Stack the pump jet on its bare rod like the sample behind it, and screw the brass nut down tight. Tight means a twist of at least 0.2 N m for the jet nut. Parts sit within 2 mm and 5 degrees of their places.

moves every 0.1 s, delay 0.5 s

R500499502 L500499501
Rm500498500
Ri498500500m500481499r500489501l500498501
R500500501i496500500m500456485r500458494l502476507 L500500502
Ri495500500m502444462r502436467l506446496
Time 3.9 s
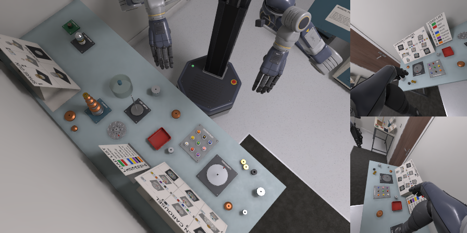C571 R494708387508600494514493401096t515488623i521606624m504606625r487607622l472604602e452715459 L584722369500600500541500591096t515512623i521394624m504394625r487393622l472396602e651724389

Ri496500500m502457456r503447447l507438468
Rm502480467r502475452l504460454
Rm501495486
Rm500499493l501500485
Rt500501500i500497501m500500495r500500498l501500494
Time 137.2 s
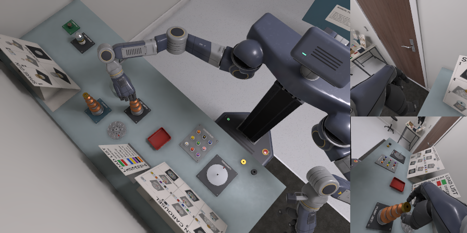C571 R450772371500600499560499420017t515524624i515570625m507543574r490540566l478539560e502732416 L596744235466594493479500598032t516486624i515421625m506457574r490460566l479461559e676727245

Rt501505500i500496500
Rt500504500
Rt500501500i500496500
Rt500503500i500498500
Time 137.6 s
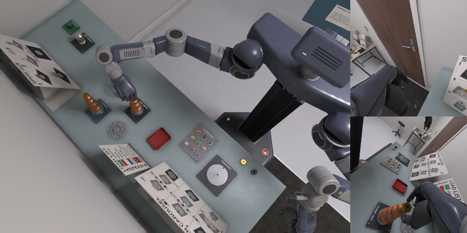C571 R451772372500600499561500421017t515524624i515570625m507543574r490540566l478539560e502732415 L596744236466594492479500598032t516486624i515421625m506457574r490460566l479461559e676727245

Rt501515496i502487496m500500498r500500498l501500498
Rt503530489i504473489m500500497r500500497
Rt505539481i507464481m500500497l501500497
R501499500500503500500t505537483i507467483m500500497r500500497l501500497
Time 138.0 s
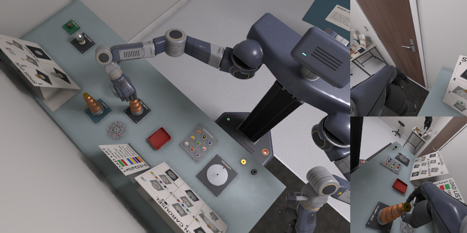C571 R450772372500600500561500421013t515527624i515566625m507543574r490540566l478539560e502732415 L596744235466594492479500598032t516486624i515421625m506457574r490460566l479461559e676727245

R501499500500520500500i507466483m500500497r500500497e510502523
R501499500500540500500t504534485i506468485m500500497l500500498
R502499501500549500500t503531487i505472487m500500497r500500497l500500498
R501499501500551500500t502527490i504475490m500500497l500500498e532507545
R501499500500551500500t504523492i503478492m500500497r500501497l500501498
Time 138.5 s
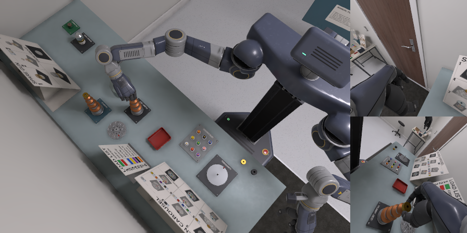C571 R450772372500600500561500420008t515530624i515563624m507543571r490540563l479539557e502732415 L596744236466594492479500598032t516486624i515421625m506457574r490460566l479461559e676727245

R501499500500550500500t505521493i501480493m500500497l500501498e527492530
R501499500499547501500t505520493i501481493r500501498
R500499500499543501500t505519494i502482494m500501498r500501498l500501499e515477514
R500499500499541500500i503483494l500501499
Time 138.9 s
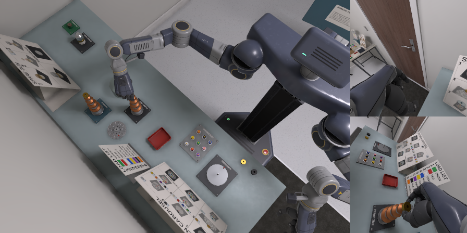C571 R450772372500600501505501400008t513530624i517564625m507543568r490540560l479539554e513735435 L596744236466594492479500598032t516486624i515421625m506457574r490460566l479461559e676727245

R501500500500540500500t503520494i503482494r500501499
R501500500500540500500t503522493i503480493m500501499r499502499l500501499e493490493
R501500500500543499500t503524492i503478492e485506488
R500500500499547499500
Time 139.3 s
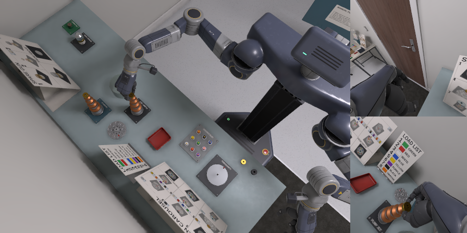C571 R450772372500600501437500423009t515529624i515564625m507543564r490541558l479540552e523729445 L596744236466594492479500598032t516486624i515421625m506457574r490460566l479461559e676727245

R500500500500550500500
R501500501501552500500i503480493e471487462
R501500501501552499500t504523492i503481493e472485457
R500500501500552499500t504522493i503482494
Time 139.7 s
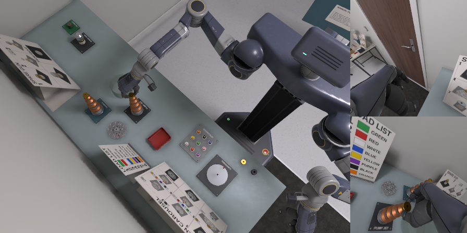C571 R450772372500600500404500474010t515529624i516564625m507545563r490542556l478542551e521723443 L596744235466594492479500598032t516486624i515421625m506457574r490460566l479461559e676727245

R500500501500552499500t504521493e477496454
R501500502501552499500i503483494e481494453
R501500502501539499500t505520493
R501500501501518499500t504520494i503484495
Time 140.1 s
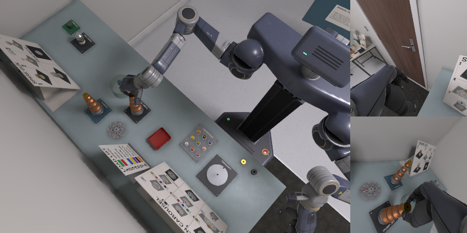C571 R450772372499600499412500547010t515529624i515563625m507545563r490543556l478542551e509718428 L596744235466594492479500598032t516486624i515421625m506457574r490460566l479461559e676727245

hold
Ri503482494
Ri502483494
R500500501499496499500t502510498i501492498e501496501
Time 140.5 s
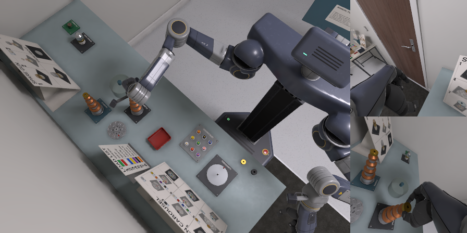C571 R450772372499600500468500595010t514529624i515563625m507545563r490543556l478542551e501717411 L596744235466594492479500598032t516486624i515421625m506457574r490460566l479461559e676727245

R500500501499488499500t499500500i500501500
R501500502500475499500t500499500i501502500e507500520
R501500501500461499500t500498500i500503500
R501500501500453500500t500497499i500504500
